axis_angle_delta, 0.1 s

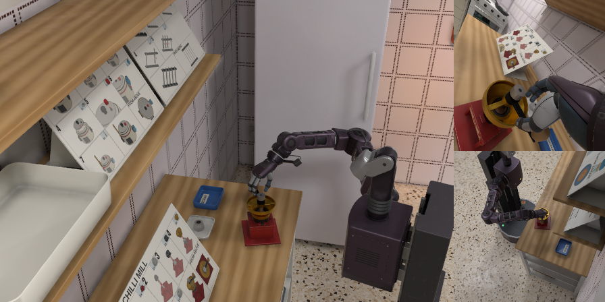R 485 -156 170, 9 19 -98, 47 86 21, 42, tips 13 13 104, 20 69 105, 5 65 105, -8 34 55, -18 33 50. Base. Camera -122 1212 1281, 40 -75 -53, -89 -46 -3

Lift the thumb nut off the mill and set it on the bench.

position: -0.9 1.9 0.1; rotation: 0.13 -0.98 -0.15 0.1; gripper: 4.1; thumb: 0.0 0.0 0.0; index: 0.0 -0.2 0.0; middle: -0.1 -0.1 0.0; ring: 0.0 0.0 0.0; little: 0.0 0.0 0.0
base: 0.0 0.0 0.0
